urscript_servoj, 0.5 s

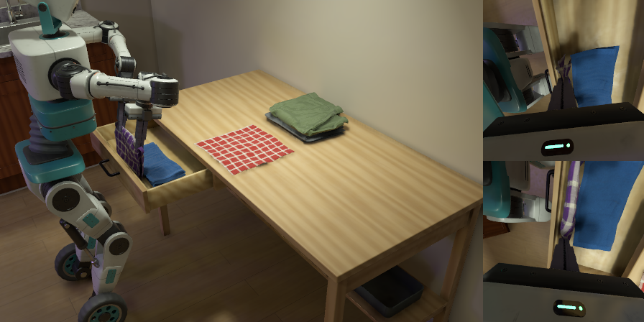R joints 90 50 -108 132 93 -80 -10, 249 -185 846, -26 -2 -97, 97 1 -26, 2. L joints 84 17 -100 117 -86 76 9, 247 3 847, -26 -6 -96, 97 1 -26, 2. Torso joints 350. Base. Camera -255 -1770 1771, 44 73 -53, 85 -53 -2
servoj([1.5714, 0.8735, -1.8843, 2.3035, 1.6216, -1.3976, -0.1804]) # right
rq_move(251) # right
servoj([1.4733, 0.2992, -1.7493, 2.0365, -1.4945, 1.3251, 0.1563]) # left
rq_move(251) # left
set_torso([0.350])
set_base([0.000, 0.000, 0.0000])

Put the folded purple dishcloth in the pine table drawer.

servoj([1.5377, 0.8552, -1.8923, 2.2237, 1.6226, -1.3847, -0.2448]) # right
rq_move(252) # right
servoj([1.4425, 0.2964, -1.7621, 1.9558, -1.4819, 1.3263, 0.0767]) # left
